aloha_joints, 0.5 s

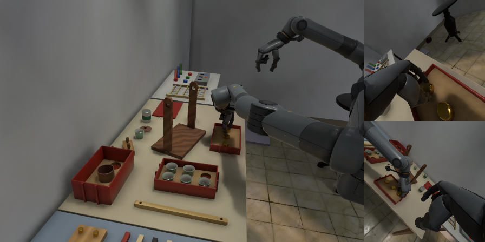R joints 141 121 -118 113 112 -74 -10, 481 -421 305, 0 -1 -100, 88 48 -1, 28, tips 17 15 123, 26 76 125, 6 43 74, -13 40 67. L joints 92 -2 -82 43 114 -48 -34, 576 -263 35, 0 0 -100, -5 100 0, 12, tips 16 -26 123, 25 -65 124, 6 -45 63, -14 -43 57. Torso joints 521. Base. Camera 239 816 636, 42 -78 -46, -87 -49 4
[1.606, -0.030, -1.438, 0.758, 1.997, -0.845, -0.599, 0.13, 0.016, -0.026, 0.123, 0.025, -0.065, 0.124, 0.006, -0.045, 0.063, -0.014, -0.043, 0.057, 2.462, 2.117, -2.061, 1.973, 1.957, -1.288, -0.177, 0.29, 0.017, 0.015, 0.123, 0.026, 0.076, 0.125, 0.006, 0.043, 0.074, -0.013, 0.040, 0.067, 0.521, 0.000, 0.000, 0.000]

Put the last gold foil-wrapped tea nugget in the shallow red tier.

[1.609, -0.031, -1.435, 0.756, 1.997, -0.848, -0.599, 0.18, 0.016, -0.023, 0.123, 0.025, -0.068, 0.125, 0.006, -0.045, 0.064, -0.013, -0.043, 0.057, 2.462, 2.117, -2.061, 1.973, 1.957, -1.288, -0.177, 0.29, 0.016, 0.015, 0.123, 0.026, 0.076, 0.125, 0.006, 0.043, 0.075, -0.013, 0.040, 0.066, 0.521, 0.000, 0.000, 0.000]
